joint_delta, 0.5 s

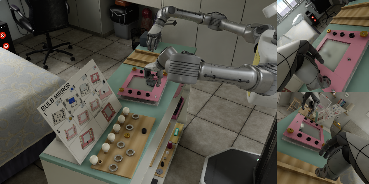R joints 61 58 -40 84 110 -71 -43, 715 -246 948, 5 17 -98, 25 95 18, 36, tips 14 25 134, 26 77 135, 7 77 135, -11 43 72. L joints 102 62 -108 128 49 -46 84, 601 100 934, 0 -1 -100, -91 42 -1, 29, tips 14 -20 134, 17 -81 135, 7 -47 80, -11 -44 71. Torso joints 629. Base. Camera 242 1255 1740, 29 -76 -59, -93 -36 -1

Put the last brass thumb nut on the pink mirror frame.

R500500500500499500500501t500500500i500501500m500500500r500500500 L484615472528482415602500t500500500i500500500m500500500r500500500 B500500500
